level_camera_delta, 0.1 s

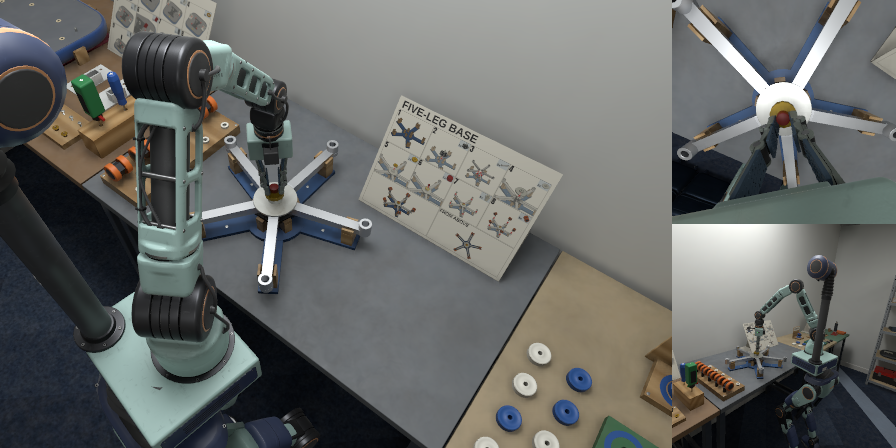R -113 951 812, 0 100 1, 99 0 13, 21. Base. Camera 1091, 3 80 59, 100 -4 0

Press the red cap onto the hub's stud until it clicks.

R500501500500500500479 B500500500
